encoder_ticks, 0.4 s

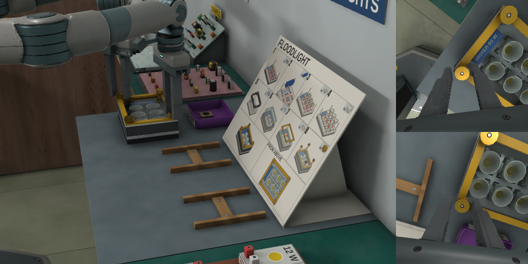R joints 94 -3 -93 64 -86 89 -154, 663 112 76, 0 0 -100, -66 75 0, 35. L joints 96 47 -94 128 -87 88 156, 477 204 77, 1 -1 -100, 97 -26 1, 35. Torso joints 650. Base. Camera 1112 -1188 657, -26 87 -42, 96 27 -2
3113,2015,994,2779,1070,3061,294,35,3142,2583,982,3504,1061,3046,3822,35,650,0,0,2048

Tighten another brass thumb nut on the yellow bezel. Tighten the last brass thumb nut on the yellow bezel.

3113,2015,995,2778,1070,3061,278,0,3143,2578,980,3503,1061,3050,3841,0,650,0,0,2048
